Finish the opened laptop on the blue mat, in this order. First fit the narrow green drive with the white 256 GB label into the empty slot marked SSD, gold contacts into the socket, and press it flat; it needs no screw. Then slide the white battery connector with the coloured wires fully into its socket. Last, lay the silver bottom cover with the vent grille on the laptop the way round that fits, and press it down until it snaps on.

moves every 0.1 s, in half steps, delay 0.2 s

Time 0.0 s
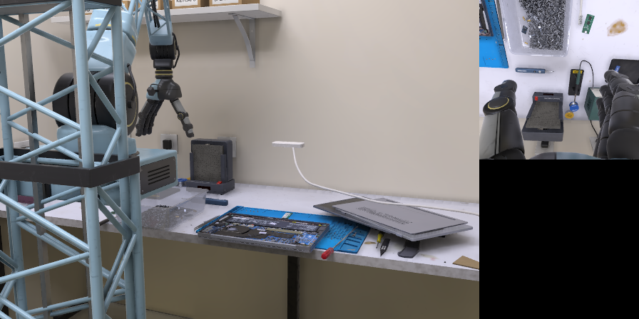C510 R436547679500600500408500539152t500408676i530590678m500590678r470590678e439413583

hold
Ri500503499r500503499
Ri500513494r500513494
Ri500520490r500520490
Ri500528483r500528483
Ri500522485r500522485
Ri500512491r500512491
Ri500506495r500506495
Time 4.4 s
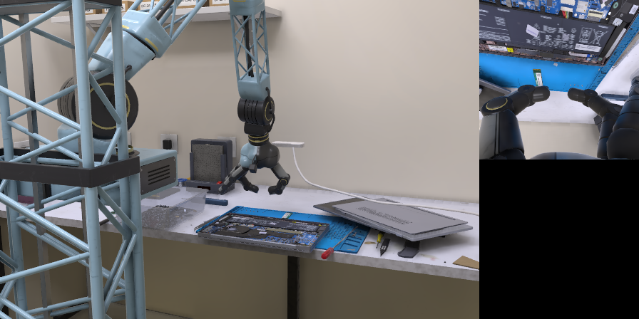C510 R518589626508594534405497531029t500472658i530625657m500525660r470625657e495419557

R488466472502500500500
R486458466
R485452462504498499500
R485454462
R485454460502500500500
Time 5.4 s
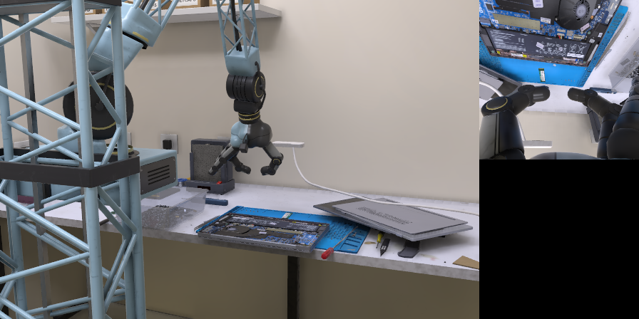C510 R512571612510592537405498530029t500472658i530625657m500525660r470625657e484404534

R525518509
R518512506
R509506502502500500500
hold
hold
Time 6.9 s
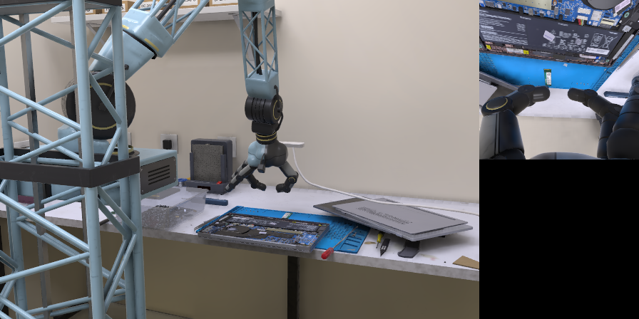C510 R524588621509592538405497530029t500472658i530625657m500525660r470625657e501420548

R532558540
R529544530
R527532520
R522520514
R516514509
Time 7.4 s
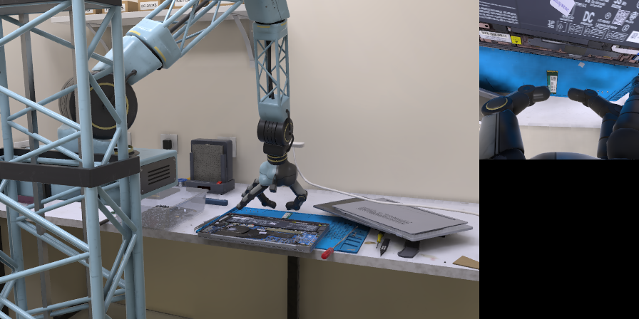C510 R533604632509592538404498529029t500472658i530625657m500525660r470625657e510435561

R509508504
hold
hold
hold
R500506502500500502500
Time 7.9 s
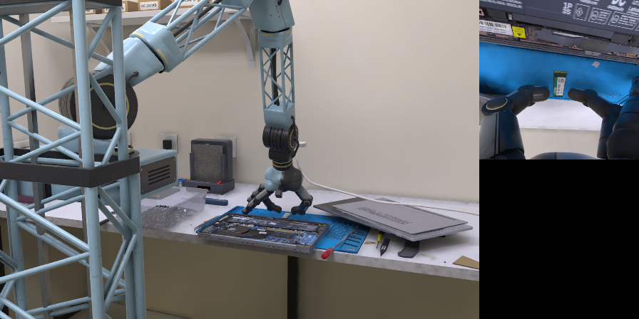C510 R536608634510592538404498529029t500472658i530625657m500525660r470625657e512438563

R498514502
R500518502
R500516502
R500510500i500499501
R498508500
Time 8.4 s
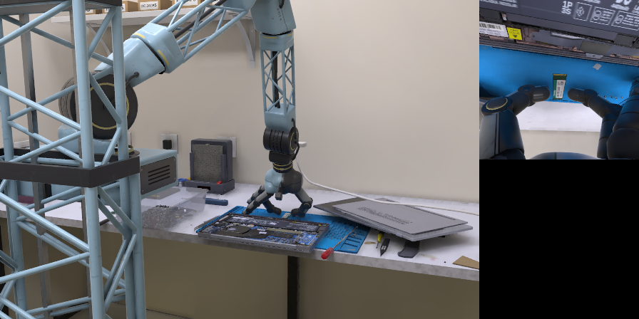C510 R536610635509592538404497529029t500472658i530626656m500525660r470625657e514440564

Ri500497503
hold
Rt500500501m500498500
Rt500504501i500498502m500495500
hold
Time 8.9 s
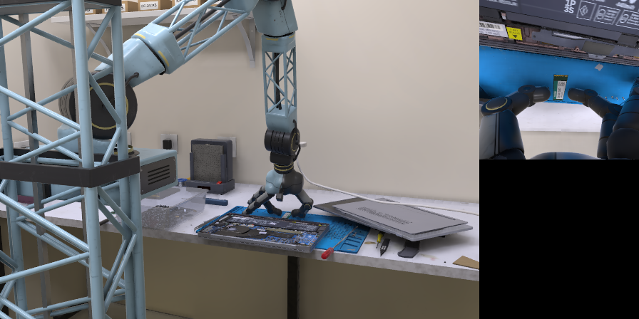C510 R536610635508592538404497529028t500473657i530627655m500525660r470625657e515441563

Rm500495500
Rt500503501m500495500
Rt500503501i500498502m500495500
Rt500504500m500495500
Rm500495500
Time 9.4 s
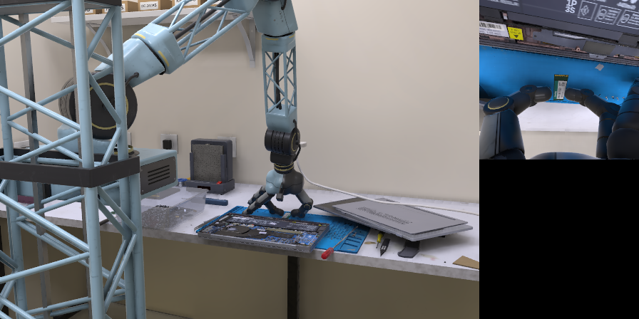C510 R537610635509592538404497529020t500476657i530627655m500518660r470625657e515441563

Rt500504500m500495500
Rt500501500m500498499r500499501
Rt500502499i500495505m500495497r500494505
Ri500491508r500493506
Rt500504499m500494497r500492506
Ri500491508r500492506
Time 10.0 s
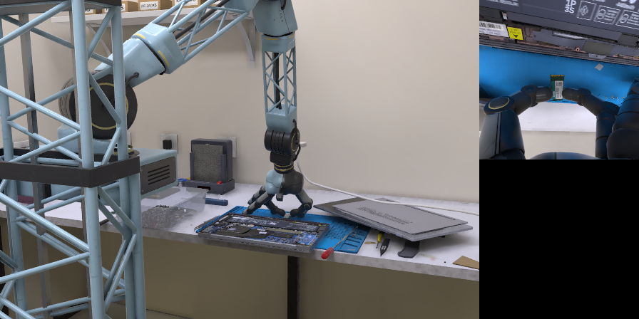C510 R537610635509592538404497529014t500477657i530626655m500515661r470623658e515441563

Ri500490508r500492506
Ri500490508r500492505
Rr500492505
Ri500493506r500492505
Rr500493504
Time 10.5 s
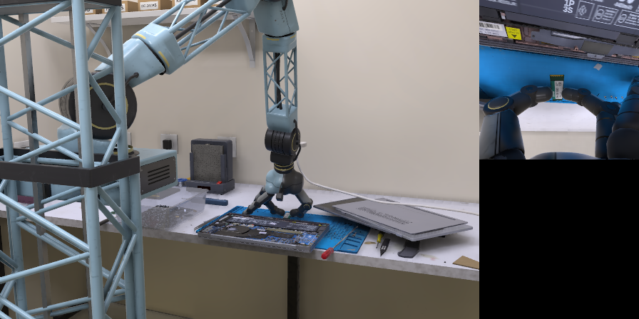C510 R536610635508592538404496529014t500477657i530625657m500514660r470611667e516441562

Rr500494503
R498504500
R496500499
R493492497
R491484496
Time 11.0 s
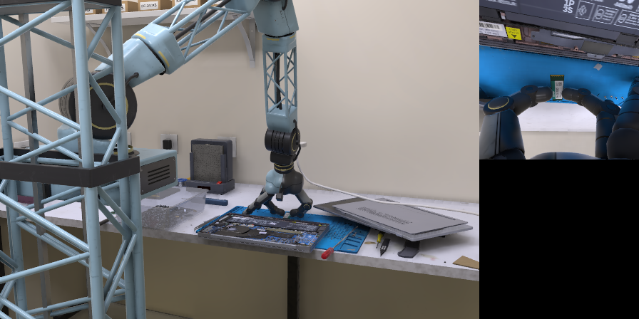C510 R536610635508592538404496529014t500477657i530625657m500514660r470601673e515441562

R484480491499504496500i500492506
R475476487500508498500t500503499i500492506
R467472481498512500500i500492506m500496498r500503499
R467472471496514501500i500493504r500506497e454460506
R465472463492520502500i500496502
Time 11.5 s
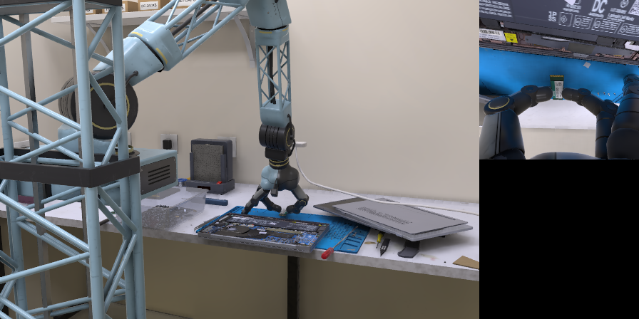C510 R533607634510592538405497531014t500477658i530616664m500514660r470600673e510436564

R468472458489524505500i500497501m500495497
R472476465491522504500t500504498i500496502r500499500
R479484472493516504500i500495503m500494497r500497502
R488492484494508501500i500495503r500496502
Rm500495497
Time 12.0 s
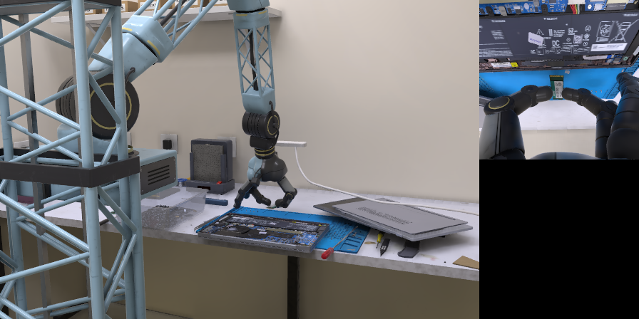C510 R524599624514594531413497548014t500477658i530607670m500514660r470605671e496425566

Rt500503498i500501500m500496498r500501499
Ri500504498r500505498
R500500500500502500500i500505497r500506497
R499500494498508502500i500504497r500505497
R499500488497516505500
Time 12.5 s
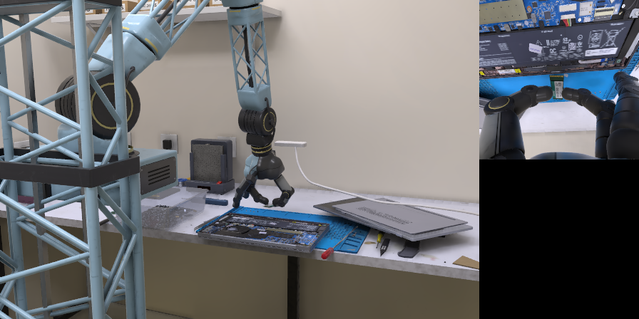C510 R523598622514595528414498552014t500477658i530605671m500514660r470604671e492423568

R498498480497526505500
R496496474495534507500i500502499r500502499
R495496470495538507500
R499496469495540507500
R497496470495538507500i500498501r500498501
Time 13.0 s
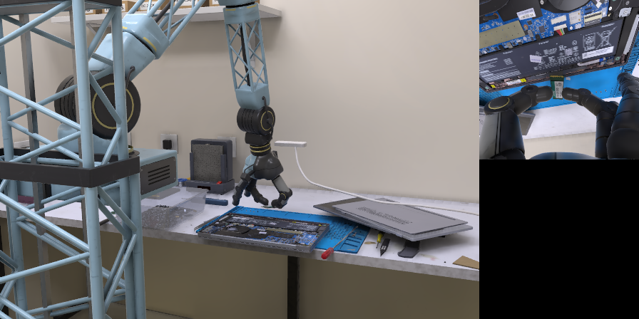C510 R522597618515596523425496566014t500477658i530609668m500515660r470609668e488422569

R496496472494538508500i500496502m500495497r500496503
R497496470494538508500t500504498i500494504m500494497r500494503
R498496472494538508500i500495503r500494503
R500498471495538507500i500495503
R500498473495538507500i500496502r500497502
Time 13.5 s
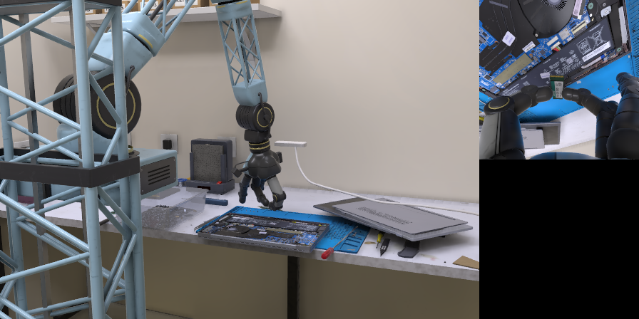C510 R521596610515598514454494589014t500477658i530606670m500514660r470607670e482420573

R502498473495538507500
R502498475497538505500
R504498474499538504500
R504498474499538506500e488500511
R506498474499540506500i500499501r500499501e490502510
